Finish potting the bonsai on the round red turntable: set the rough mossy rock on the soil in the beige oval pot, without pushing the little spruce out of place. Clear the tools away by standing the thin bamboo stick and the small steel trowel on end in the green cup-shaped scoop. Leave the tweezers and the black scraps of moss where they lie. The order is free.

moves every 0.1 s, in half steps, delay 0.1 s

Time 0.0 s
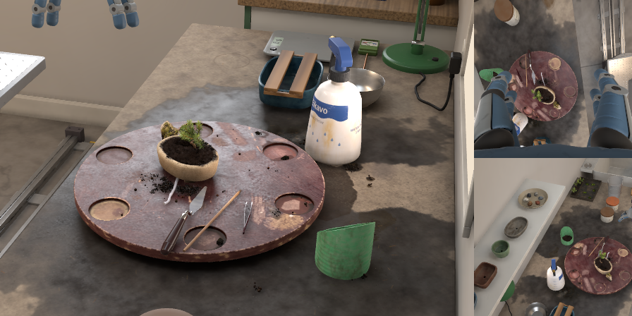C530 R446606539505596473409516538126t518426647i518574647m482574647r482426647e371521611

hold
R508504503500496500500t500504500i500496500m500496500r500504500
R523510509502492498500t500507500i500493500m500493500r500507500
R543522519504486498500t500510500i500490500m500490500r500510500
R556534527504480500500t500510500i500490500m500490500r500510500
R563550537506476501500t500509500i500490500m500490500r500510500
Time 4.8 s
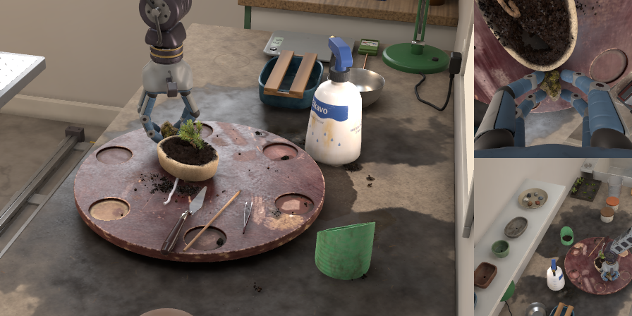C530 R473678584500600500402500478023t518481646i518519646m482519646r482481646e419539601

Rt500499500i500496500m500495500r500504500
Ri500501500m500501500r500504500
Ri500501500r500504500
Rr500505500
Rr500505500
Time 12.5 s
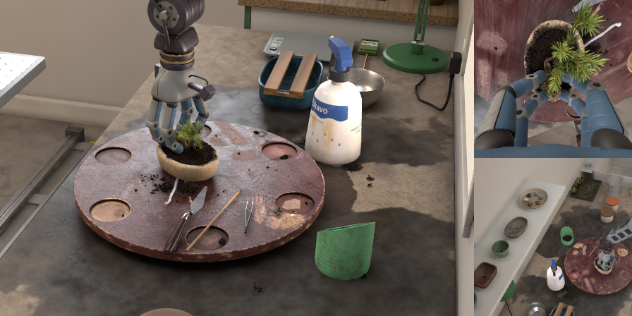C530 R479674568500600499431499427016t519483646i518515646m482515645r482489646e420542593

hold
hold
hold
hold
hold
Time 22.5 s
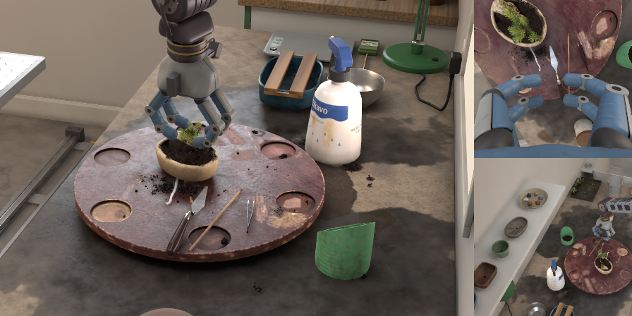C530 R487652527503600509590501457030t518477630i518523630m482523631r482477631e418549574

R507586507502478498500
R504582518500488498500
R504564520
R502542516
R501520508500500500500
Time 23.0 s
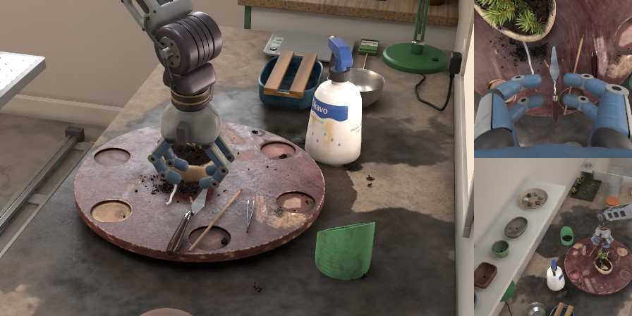C530 R488672529503599510596500474030t518477630i518523630m482523631r482477631e424557570

hold
hold
hold
hold
hold
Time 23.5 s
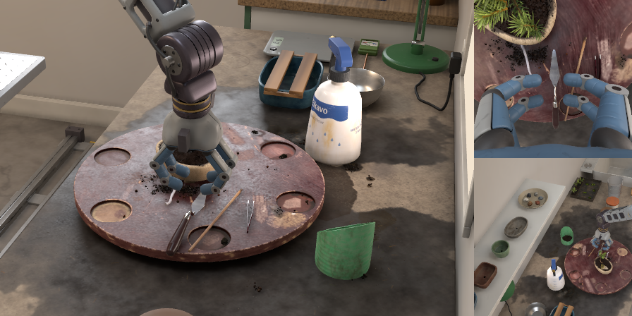C530 R489674530503599510596500474030t518477630i518523630m482523631r482477631e425558570

hold
hold
hold
hold
hold
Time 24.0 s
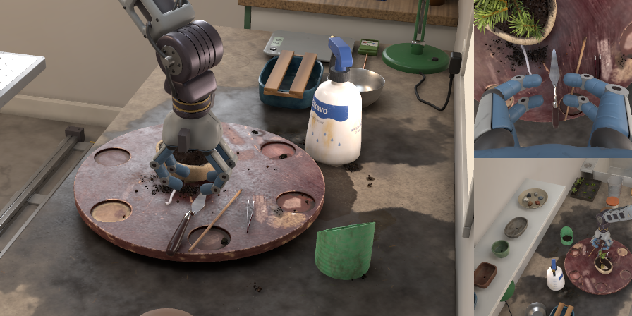C530 R489674530503599510596500474030t518477630i518523630m482523631r482477631e425558570

R502514502
R504528501
R504536503
R504534503
R502532502
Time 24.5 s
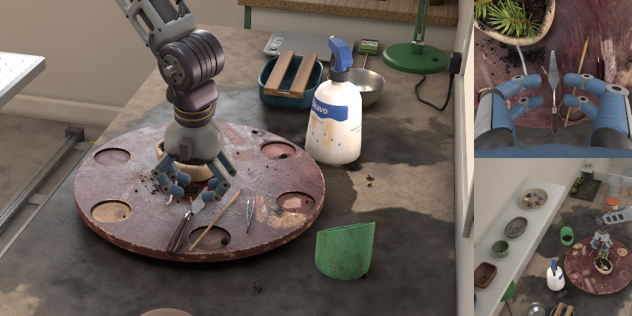C530 R489679530503599510596500474030t518477630i518523630m482523631r482477631e427560569

R502524500
R500520500
R500518502
R500510500
R500504500
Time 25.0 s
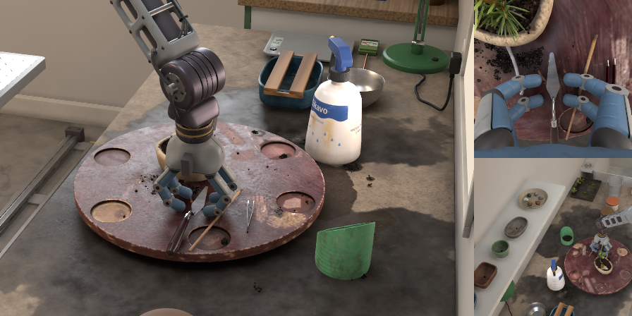C530 R490686531503599510596500474030t518477630i518523630m482523631r482477631e429564567

R500502500
Rr500500501
Rm500500501
hold
hold
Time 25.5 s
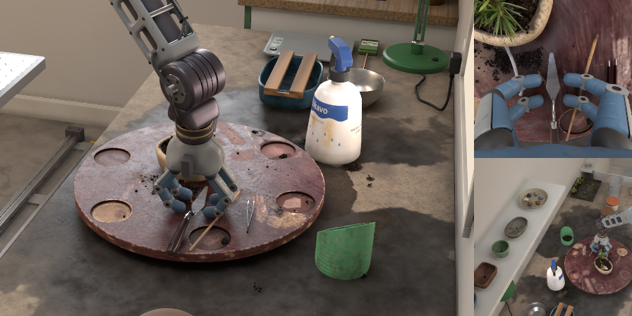C530 R490686531503599510596500474030t518477630i518523630m482523630r482477630e429564567

hold
hold
R500504500
R500508500
hold
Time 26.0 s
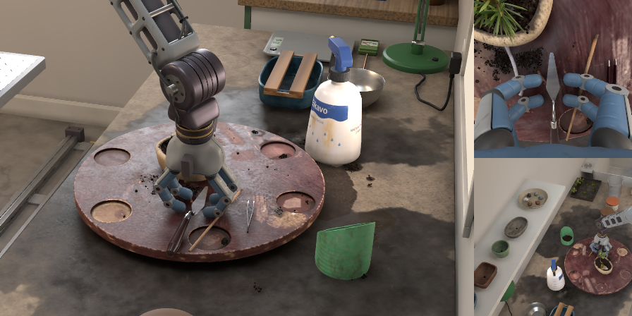C530 R490686531503599510596500474030t518477630i518523630m482523630r482477630e429564568

hold
Rr500501501
hold
hold
Rm500500502r500500502
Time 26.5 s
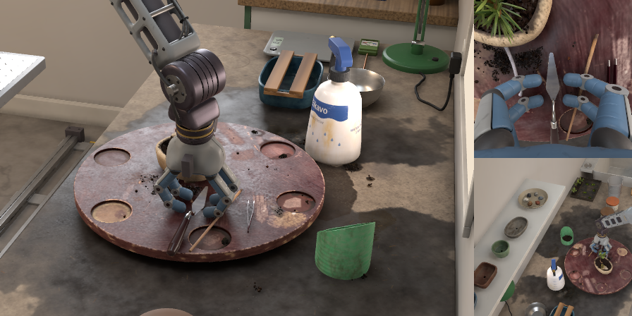C530 R490686531503600509596500474030t518477630i518523630m482523630r482477630e429564568

Rr500500502
R498506500m500501502
R498506500m500500501
Rt500504500i500496500m500496500r500504500
Rt500505500i500495500m500495500r500505500
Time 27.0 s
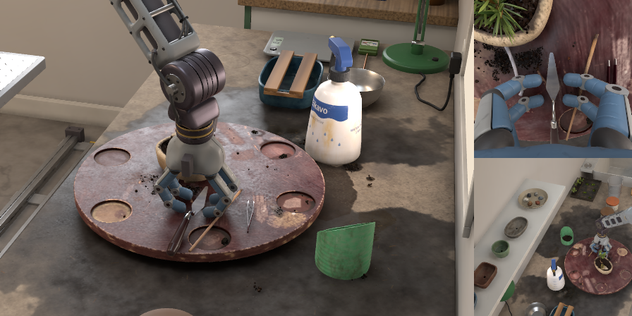C530 R490686531503600509596500474030t518477630i518523630m482523630r482477630e429564568

Ri500495500
R500504500t500503500i500495500m500496500r500504500
Rt500502500i500495500m500496501r500504501
Rt500502500i500495500m500496501r500504501
Rt500503500i500495500m500496501r500504501
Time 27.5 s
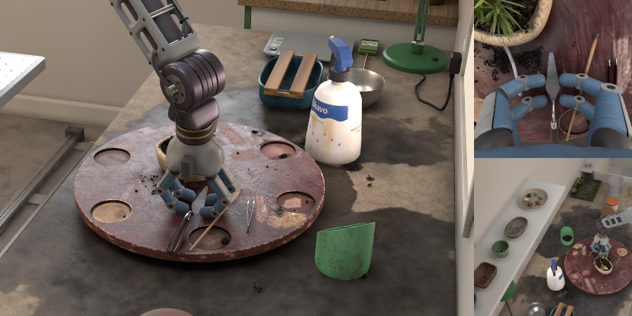C530 R490686530503599510596500474017t518483630i518516630m482517630r482483630e429564567

Rt500503500i500495500m500496501r500504501
Rt500504500i500495500m500496501r500504501
Rt500498500i500501500m500496501r500504501
Rm500496501r500499501
Rt500501499i500497498m500498499r500502499
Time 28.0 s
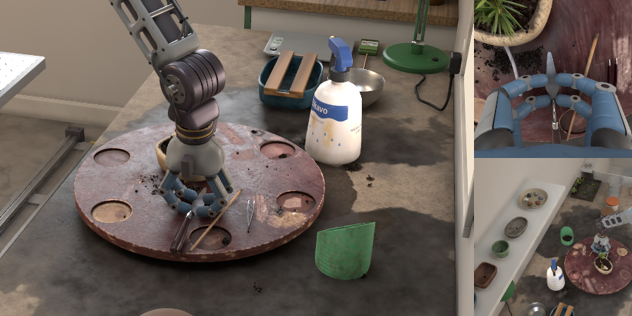C530 R490686530503599510596500474009t518486631i518511631m482512630r482488630e429564567

Rt500506498i500492497m500494497r500506497
Ri500491496m500494496r500508496
Rt500504498i500494497m500495497r500506497
Rm500496498r500506498
hold
